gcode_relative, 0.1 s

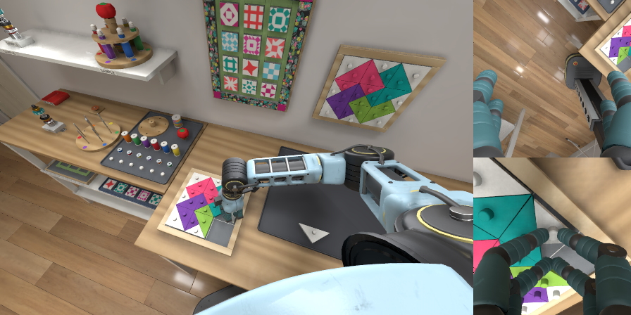R 369 -93 55, -1 11 -99, -100 -4 0, 7, tips 19 -10 131, 19 13 131, -19 6 130, -19 -6 130. L 472 391 553, 0 0 -100, 0 -100 0, 112, tips 19 66 131, 19 -66 131, -19 -66 131, -19 66 131. Base. Head -21 52. Camera 124 -26 684, 57 -22 -79, -36 -93 0

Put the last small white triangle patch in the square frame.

T1 G91 G1 X0.2 Y-1.2 Z-0.5 A0.0 B0.0 C0.0 S0.0
